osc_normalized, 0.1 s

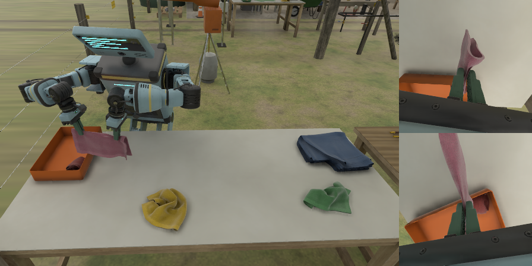R 476 -128 236, 1 18 -98, 100 1 1, 4. L 479 50 233, 1 -18 -98, 100 0 1, 8. Base. Camera 1350 561 931, -80 -12 -58, -15 99 1

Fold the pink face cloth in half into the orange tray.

[0.001, -0.003, -0.001, 0.000, -0.001, -0.008, 1.00, 0.000, 0.000, 0.000, 0.000, 0.000, 0.000, 0.84, -0.014, -0.023, -0.092]
